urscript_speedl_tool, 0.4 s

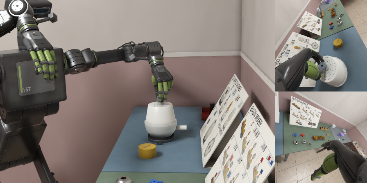R -298 210 1265, 0 100 0, 63 0 -78, 96, tips 15 -12 123, 21 106 124, 4 106 125, -13 107 122, -28 104 102. L 80 401 1682, 1 100 1, -33 -1 94, 21, tips 16 -30 124, 24 -66 125, 6 -65 125, -10 -43 56, -22 -42 51. Base. Camera 586, -1 22 98, 100 4 0

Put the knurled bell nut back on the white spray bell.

speedl(in_tool([0.000, 0.000, 0.000, 0.00, 0.00, 0.00]), a=5) # right
rq_move(0) # right
set_thumb([0.000, 0.000, 0.000]) # right
set_index([0.000, 0.000, 0.000]) # right
set_middle([0.000, 0.000, 0.000]) # right
set_ring([0.000, 0.000, 0.000]) # right
set_little([0.000, 0.000, 0.000]) # right
speedl(in_tool([-0.003, -0.003, 0.000, 0.01, 0.00, 1.79]), a=5) # left
rq_move(238) # left
set_thumb([-0.002, 0.005, 0.003]) # left
set_index([0.000, 0.000, 0.000]) # left
set_middle([0.000, -0.002, 0.002]) # left
set_ring([0.000, 0.000, 0.000]) # left
set_little([0.000, 0.000, 0.000]) # left
set_base([0.000, 0.000, 0.000])
